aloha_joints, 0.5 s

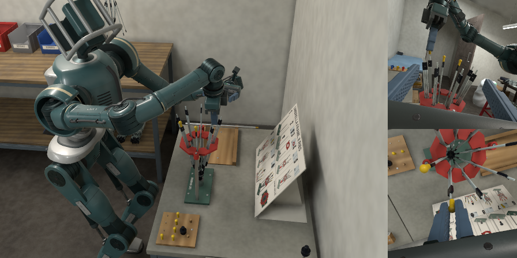R joints 105 16 -85 64 -75 97 -138, 545 -55 380, 0 17 -99, -16 97 16, 10. L joints 38 21 -4 73 -53 95 -67, 501 160 344, -14 -96 23, -99 15 1, 100. Torso joints 370. Base. Camera 828 -1162 1149, -25 78 -58, 95 30 -2
[0.661, 0.373, -0.073, 1.271, -0.924, 1.665, -1.167, 0.91, 1.835, 0.287, -1.482, 1.122, -1.301, 1.695, -2.415, 0.09, 0.370, 0.000, 0.000, 0.000]

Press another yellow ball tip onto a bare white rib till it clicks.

[0.661, 0.373, -0.073, 1.271, -0.924, 1.665, -1.167, 0.91, 1.812, 0.309, -1.482, 1.162, -1.306, 1.668, -2.402, 0.00, 0.370, 0.000, 0.000, 0.000]
